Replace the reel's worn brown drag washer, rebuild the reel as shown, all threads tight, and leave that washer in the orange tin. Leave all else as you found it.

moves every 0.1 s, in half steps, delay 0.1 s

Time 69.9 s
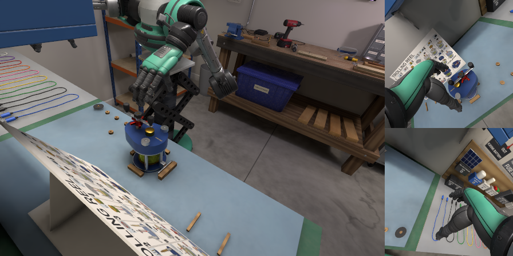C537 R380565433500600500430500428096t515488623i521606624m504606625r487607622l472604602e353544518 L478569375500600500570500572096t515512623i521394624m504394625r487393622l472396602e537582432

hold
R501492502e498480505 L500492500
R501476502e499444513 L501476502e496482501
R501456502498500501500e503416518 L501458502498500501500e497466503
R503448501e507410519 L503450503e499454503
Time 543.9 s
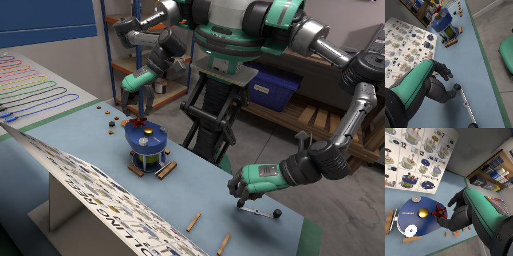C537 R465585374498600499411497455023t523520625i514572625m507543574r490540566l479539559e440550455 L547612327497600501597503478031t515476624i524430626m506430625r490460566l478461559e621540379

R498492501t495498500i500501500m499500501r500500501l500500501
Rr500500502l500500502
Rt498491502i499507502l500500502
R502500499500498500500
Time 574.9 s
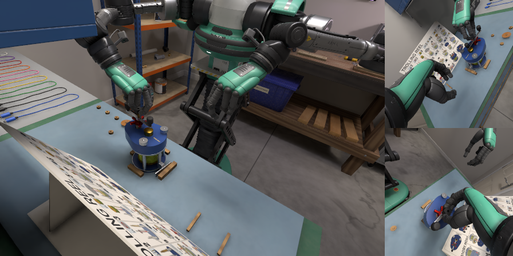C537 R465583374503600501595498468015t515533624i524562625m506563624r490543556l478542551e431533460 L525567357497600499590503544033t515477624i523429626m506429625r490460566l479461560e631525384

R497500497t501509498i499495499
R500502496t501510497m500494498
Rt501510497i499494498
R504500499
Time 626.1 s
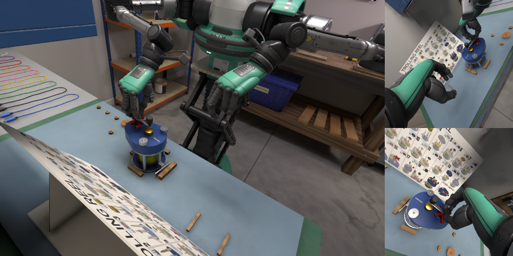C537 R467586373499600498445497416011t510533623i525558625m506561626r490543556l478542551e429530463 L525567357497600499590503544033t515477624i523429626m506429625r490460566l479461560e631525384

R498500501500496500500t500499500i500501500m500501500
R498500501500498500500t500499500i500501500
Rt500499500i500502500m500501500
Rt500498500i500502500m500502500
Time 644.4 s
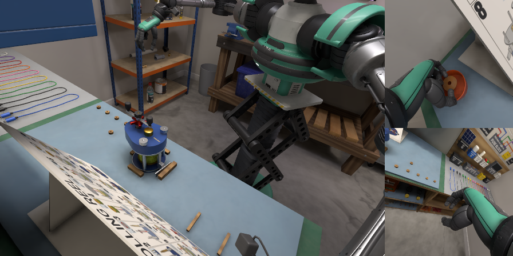C537 R451573490498600498419497441030t514525625i524569626m506569625r490540566l479539560e538525557 L521623254495600507580500559020t517478607i517429608m506457569r490459562l478460556e601542316

hold
L501504502499502498500
hold
hold
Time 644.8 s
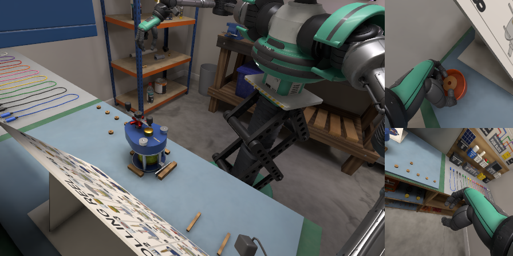C537 R451573490498600498419497441030t514525625i524569626m506569625r490540566l479539560e538525557 L521624254495600507581500559020t516478607i517429608m506457569r490459562l478460556e600543317

L500500500500500500500
hold
hold
hold
L500500500
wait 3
Ll501500499
L500502500t500499500i500501500
L500504500t500501500i500499500l500500501
Ll499500501
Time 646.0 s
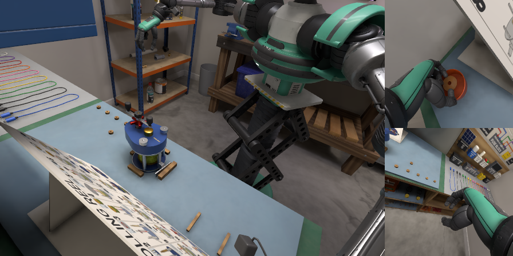C537 R451573490498600498419497441030t514525625i524569626m506569625r490540566l479539560e538525557 L521624254495600506581500559021t517478607i517429608m506457569r490459562l479460556e600543317

Lt500502500i500498500
Lt500503500i500497500
L501502502t499505500i499495500
L501488502t499506501i499493501m500500502r500500502l501500501
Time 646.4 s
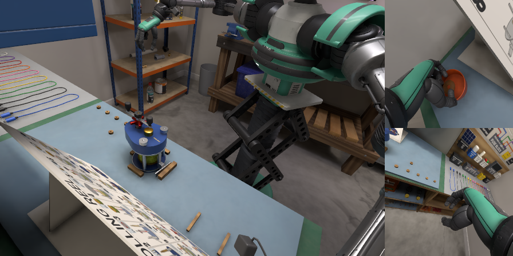C537 R451573490498600498419497441030t514525625i524569626m506569625r490540566l479539560e538525557 L521624254495600506581500559022t517479606i517428607m506457569r490459562l478460557e600543317

L500470500i499494501m500500503
L499462498t500501500i500497500m500500504r500500502l501500502
L502466499i500501500r500500502
L501480502
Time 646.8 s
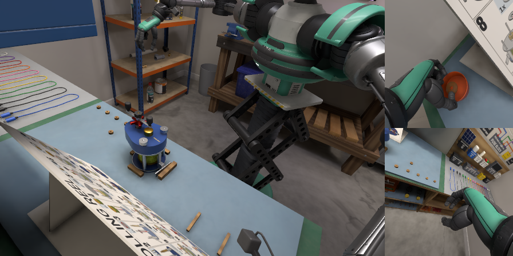C537 R451573490498600498419497441030t514525625i524569626m506569625r490540566l479539560e538525557 L521618254495600506581500559031t516485607i516421608m506457573r490459564l479460558e602541316

Lt500499500i500501500l500501501
Lr500501501
hold
L500496500
L505482502
L513466506
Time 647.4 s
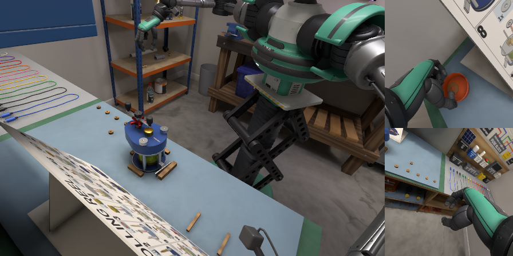C537 R451573490498600498419497441030t514525625i524569626m506569625r490540566l479539560e538525557 L521616254495600506581500559029t516483607i516423608m506457574r490460566l478461560e603539316

L521450511502500499500
L528438517
L534432525
L540434536t500502501i500498501
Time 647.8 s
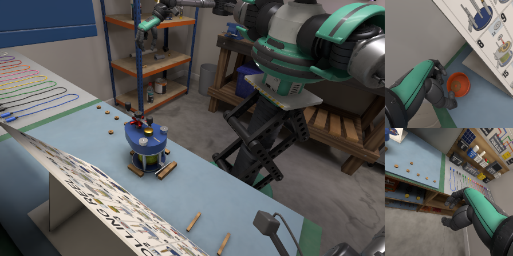C537 R451573490498600498419497441030t514525625i524569626m506569625r490540566l479539560e538525557 L525607257495600507581500559029t516483607i516423608m506457574r490460566l478461560e612534315

L544442547t499508509i499492510
L548450556503500501500t499511514i499487517
L550456562t500515514i500488514
L548460563502500499500t501517508i501487506
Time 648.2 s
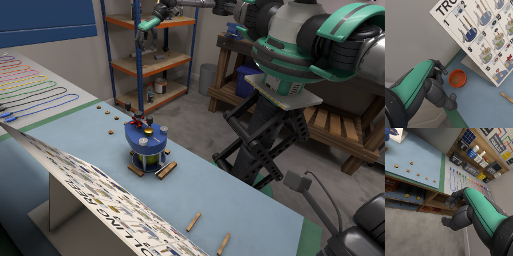C537 R451573490498600498419497441030t514525625i524569626m506569625r490540566l479539560e538525557 L534594266495600507581501559041t515491616i515413619m506457574r490460566l478461560e628527317

L547462563t501515502i500488500
L547462565i500490498e564482531
L544466569502502499500t499506499e561486534
L539468573502504499500e553478535
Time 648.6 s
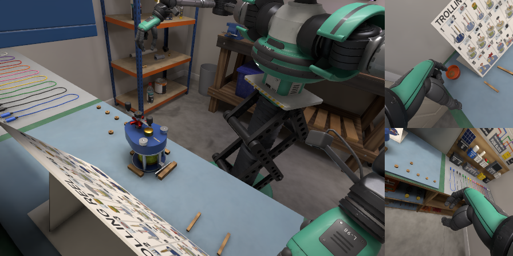C537 R451573490498600498419497441030t514525625i524569626m506569625r490540566l479539560e538525557 L543586278495600506580501559066t516508624i515398625m506457574r490460566l478461560e643521323

L535474577504504499500i500499500e548482535
L529474579502506499500
L525474580502508499500
L524480583502508499500
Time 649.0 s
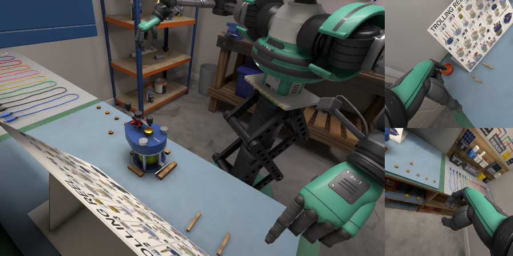C537 R451573490498600498419497441030t514525625i524569626m506569625r490540566l479539560e538525557 L552579295495600507582501557073t515513623i515394624m506457574r490460566l478461560e654517331

L519482576502506499500
L517484564502506499500
L513488549
L509492533
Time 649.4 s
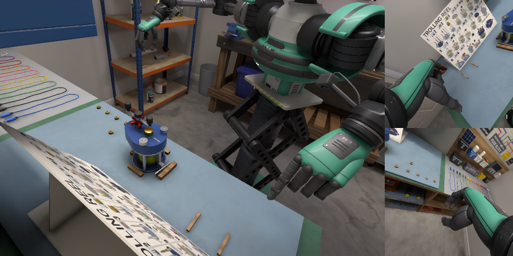C537 R451573490498600498419497441030t514525625i524569626m506569625r490540566l479539560e538525557 L556575311495600507585500553072t515513623i515394624m506457574r490460566l478461560e661514338

L504496516502502499500
hold
L500500500
hold
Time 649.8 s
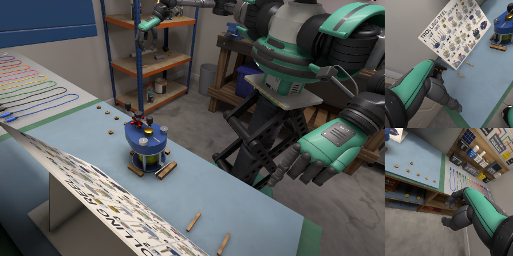C537 R451573490498600498419497441030t514525625i524569626m506569625r490540566l479539560e538525557 L557574316496600508585500552072t515513623i515394624m506457574r490460566l478461560e663513340

hold
hold
hold
hold
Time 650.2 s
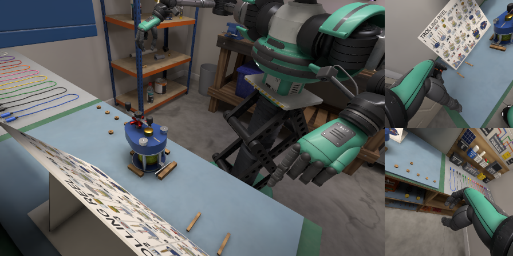C537 R451573490498600498419497441030t514525625i524569626m506569625r490540566l479539560e538525557 L557574316496600508585500552072t515513623i515394624m506457574r490460566l478461560e663513340

hold
hold
hold
hold
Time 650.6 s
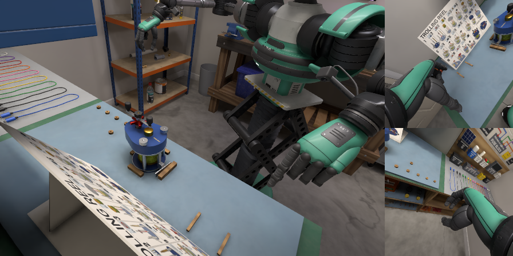C537 R451573490498600498419497441030t514525625i524569626m506569625r490540566l479539560e538525557 L557574316496600508585500552072t515513623i515394624m506457574r490460566l478461560e663513340

done
